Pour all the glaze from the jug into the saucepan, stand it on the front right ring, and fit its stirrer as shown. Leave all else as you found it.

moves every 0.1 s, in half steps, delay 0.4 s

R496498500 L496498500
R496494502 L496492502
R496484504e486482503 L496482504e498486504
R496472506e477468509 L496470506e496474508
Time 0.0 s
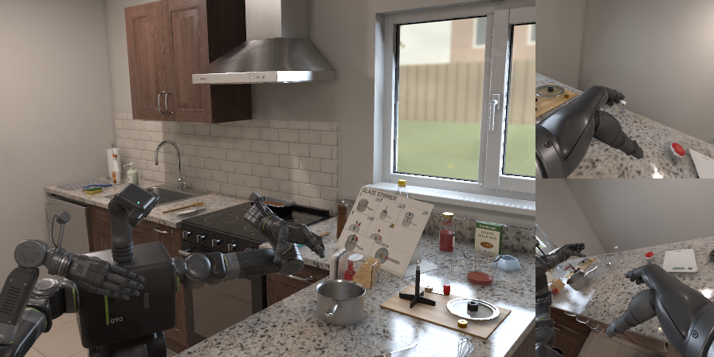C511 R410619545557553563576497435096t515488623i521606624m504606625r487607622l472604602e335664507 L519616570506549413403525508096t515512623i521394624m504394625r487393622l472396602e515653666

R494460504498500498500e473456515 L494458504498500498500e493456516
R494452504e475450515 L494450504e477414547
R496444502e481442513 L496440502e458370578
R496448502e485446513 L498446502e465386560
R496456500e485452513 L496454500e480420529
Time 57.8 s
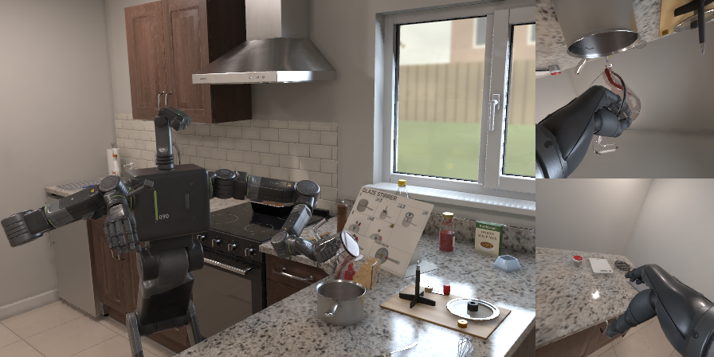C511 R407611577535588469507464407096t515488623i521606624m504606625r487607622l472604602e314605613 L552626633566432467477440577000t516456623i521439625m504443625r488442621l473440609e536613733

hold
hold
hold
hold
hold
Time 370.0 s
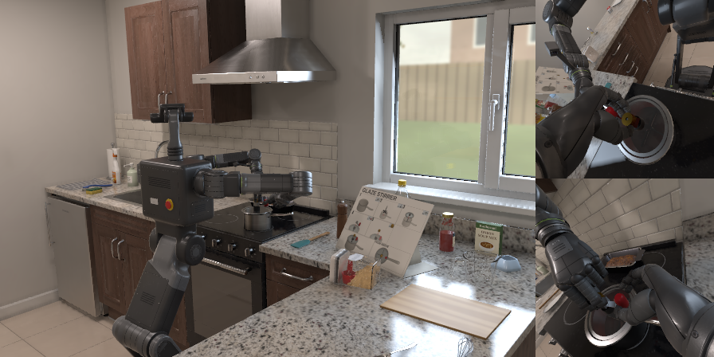C511 R497649855429547553560500580034t515523624i524572626m507572625r490540566l479539560e530602738 L483647863499600501470499595024t514472625i524434626m506434625r490457556l478458551e406602873

L500496498500416498500r500500505e464444508
L500496498500418498500r500500504l500500503
L498498498500420498500m500499500l500500502e494460498
L496504498500416500500r500500502l500500502e508512498
L498496498500410500500r500500502e522530497
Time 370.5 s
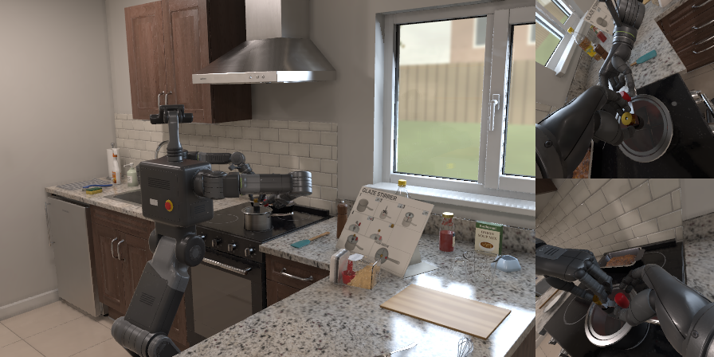C511 R496649855429547553560500580035t514522624i524572626m507572625r490540566l479539560e530602738 L482646863499600500407499537026t515474624i524433626m506433625r490461559l478460555e385596882

L500494500500402498500r500500502
L500496500500396498500r500500502l501500501
L500498498500398500500
L500496498502410500500l500501501
L498498500502432502500l500501501e562492471
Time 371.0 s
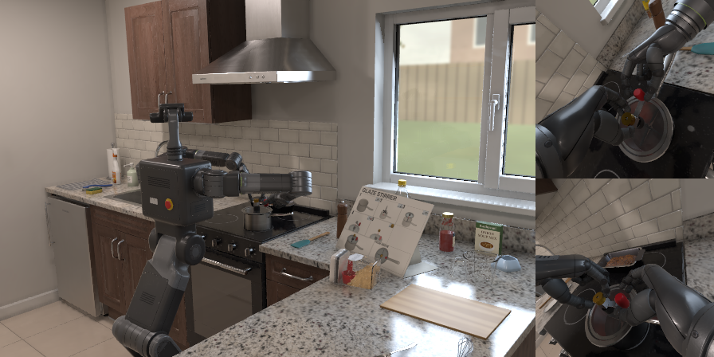C511 R496649855429547553560500580035t514522624i524572626m507572625r490540566l479539560e530602738 L482646863500600500407500463027t515474624i524433626m506432625r490460564l478460558e384592882

L496498500502462502500
hold
hold
hold
hold
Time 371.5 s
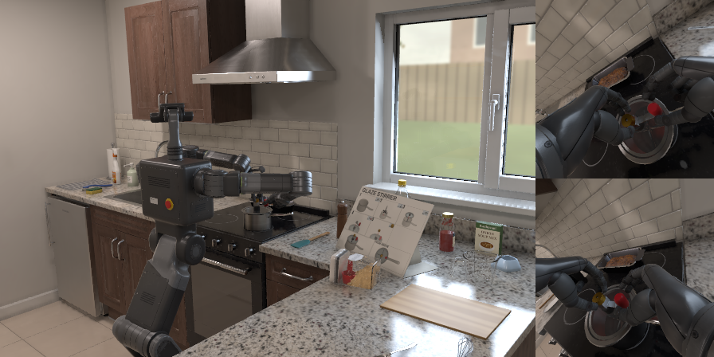C511 R497649855429547553560500580035t514522624i524572626m507572625r490540566l479539560e530602738 L483646863500600500457501410027t515474624i524433626m506432625r490460566l479461560e399591876

hold
hold
hold
hold
hold
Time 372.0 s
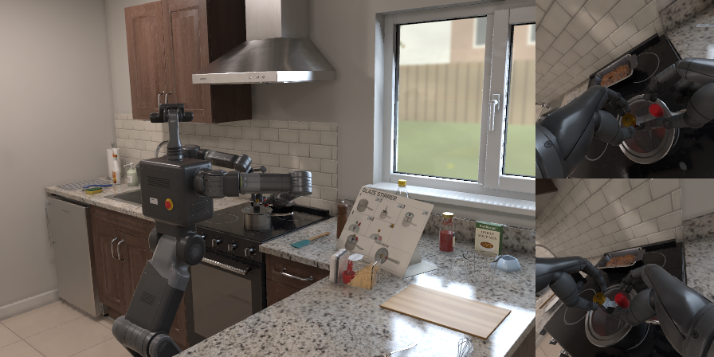C511 R496649855429547553560500580035t514522624i524572626m507572625r490540566l479539560e530602738 L482646863500600501459501409027t515474624i524433626m506432625r490460566l479461560e401591875

hold
hold
hold
hold
hold
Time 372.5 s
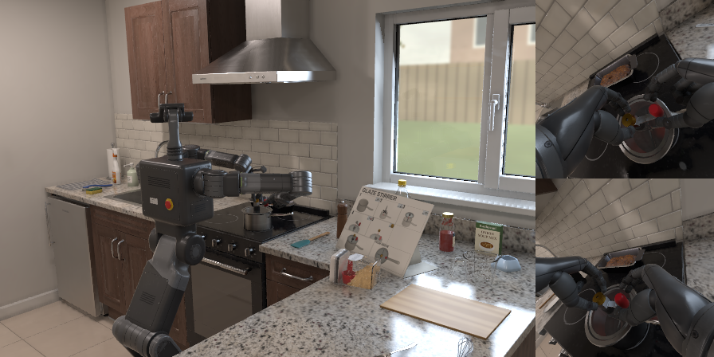C511 R496649855429547553560500580035t514522624i524572626m507572625r490540566l479539560e530602738 L483646863500600501459501409027t515474624i524433626m506432625r490460566l479461560e401591875

hold
hold
hold
hold
hold
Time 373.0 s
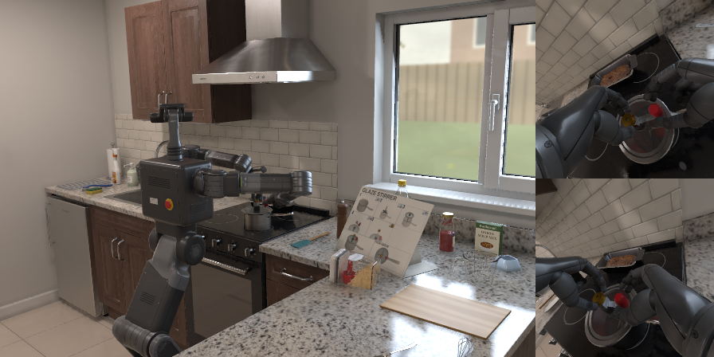C511 R496649855429547553560500580035t514522624i524572626m507572625r490540566l479539560e530602738 L483646863500600501459501409027t515474624i524433626m506432625r490460566l479461560e401591875

hold
hold
hold
hold
L496498498t500495500i500505500m500504500
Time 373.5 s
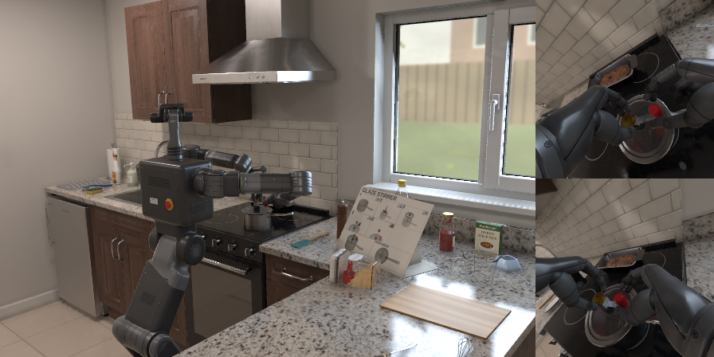C511 R496649855429547553560500580035t514522624i524572626m507572625r490540566l479539560e530602738 L483646863500600501459501409027t515474624i524433626m506432625r490460566l479461560e401591875

L496498498498502500500i500506500m500505500
L496498500498504500500t500495500i499506500m500505500
L496498500500508500500t500500499i499501500m500502500
L496498500500520500500t500494498i499504499m500502499r500499500l500500499
L496498500500534500500t501488497i499507498m500504498r500499498l501500497
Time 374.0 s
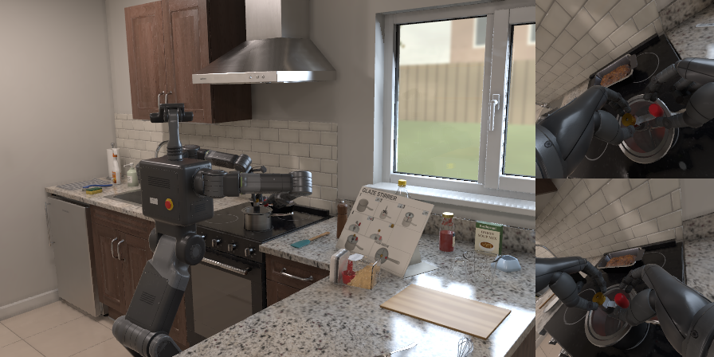C511 R496649855429547553560500580035t514522624i524572626m507572625r490540566l479539560e530602738 L482646863500600501458501409023t515472625i524435626m506434625r490460566l479461560e401591875

L496498500500542500500t501484496i499509497m500506497r500500497
L496498500500546498500r500500497l501499497
L496498500500548498500i499509497m500506498r500500497l501500497
Rt501501500 L496498500500544500500t499491498i499507498m500504499r500500497e467502512
L496498498500528500500t499490497i499508498r500500497l500500498
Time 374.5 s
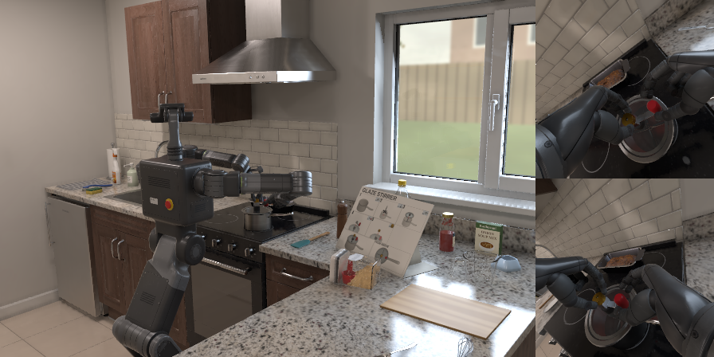C511 R496649855429547553560500580035t514522624i524572626m507572625r490540566l479539560e530602738 L482646863499600500443500418019t516470624i524437626m506436625r490460565l479461558e398591877

Lt498491498r500500497l500500498
L498498498t498489497l500500498
Lt498488496i498509497m500505498r500499498l500499498
Rt501502500 Lt498486496m500506498r500499498
Rt500503500
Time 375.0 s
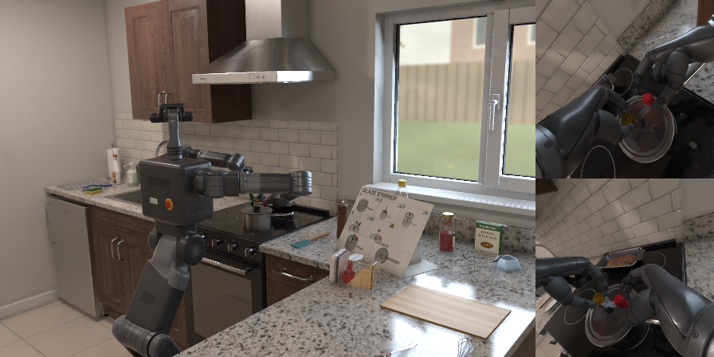C511 R496649855429547553560500580036t515521624i524572626m507572625r490540566l479539560e530602738 L482646863500600501419500441018t517470624i525437626m506437625r490460560l479461554e390592880

Lr499499499l500499499
hold
hold
Lr500499499l500499499
Rt501503500
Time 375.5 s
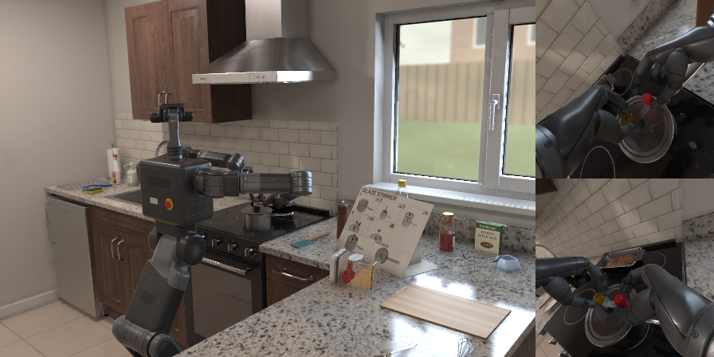C511 R496649855429547553560500580036t515521625i524572626m507572625r490540566l479539560e530602738 L482646863500600500420500441018t516469624i524437626m506437625r490459557l479460552e389592881

hold
hold
Rt500503499
hold
Rt500503499
